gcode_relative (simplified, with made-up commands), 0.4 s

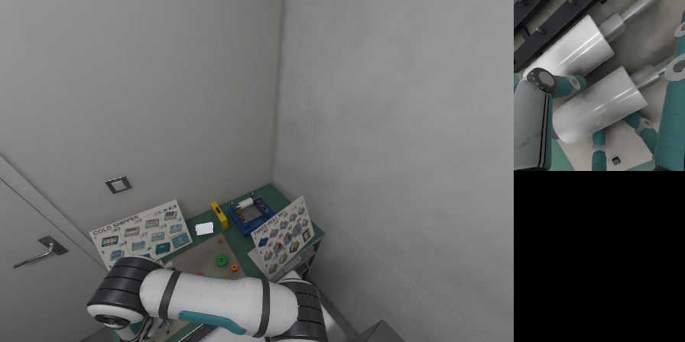R 455 400 35, 41 0 -91, -91 -1 -41, 62, tips 0 -39 146, 113 -37 130, 23 32 146, -23 32 146, -113 -37 129. Base. Camera 15 143 1033, 67 -44 -60, -55 -83 0

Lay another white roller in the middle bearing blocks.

G91 G1 X0.5 Y-0.3 Z-0.9 A0.0 B0.0 C0.0 S57.3
M100 (thumb) 0.0 3.5 0.5
M100 (middle) -1.8 -3.7 0.8
M100 (ring) 2.7 -2.8 0.5
